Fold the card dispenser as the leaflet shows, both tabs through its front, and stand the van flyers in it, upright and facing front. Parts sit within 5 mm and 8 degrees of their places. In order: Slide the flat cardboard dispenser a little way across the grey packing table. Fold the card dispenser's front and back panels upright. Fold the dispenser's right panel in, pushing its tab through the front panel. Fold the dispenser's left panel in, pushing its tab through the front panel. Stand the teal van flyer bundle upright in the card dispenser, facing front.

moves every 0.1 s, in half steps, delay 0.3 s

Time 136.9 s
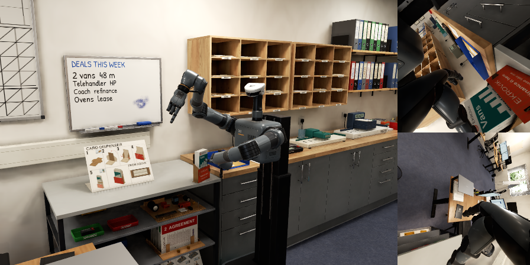C511 R466553660460586532476524406070t517487622i529604624m506544575r487540566e501556740 L523638755427504568432499427096t517522617i530385618m506384620r481384616e562593630

hold
hold
hold
hold
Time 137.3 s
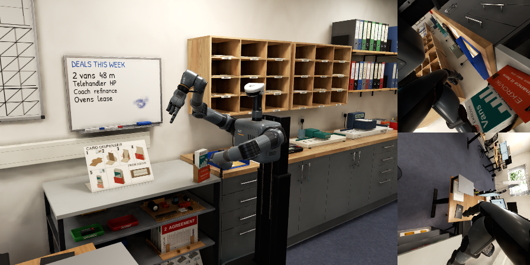C511 R465554660460586532476524406070t517487622i529604624m506544575r487540566e501556740 L522638755427504568432499427096t517522617i530385618m506384620r481384616e562593630

hold
hold
hold
hold
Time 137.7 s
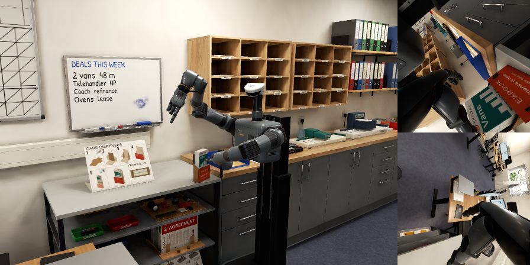C511 R465553660460586532476524406070t517487622i529604624m506544575r487540566e501556740 L522638755427504568432499427096t517522617i530385618m506384620r481384616e562593630

hold
hold
hold
hold
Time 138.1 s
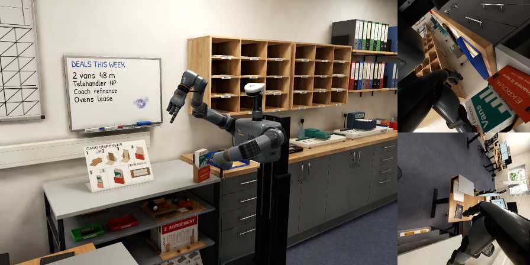C511 R465553660460586532476524406070t517487622i529604624m506544575r487540566e501556740 L522638755427504568432499427096t517522617i530385618m506384620r481384616e562593630

done
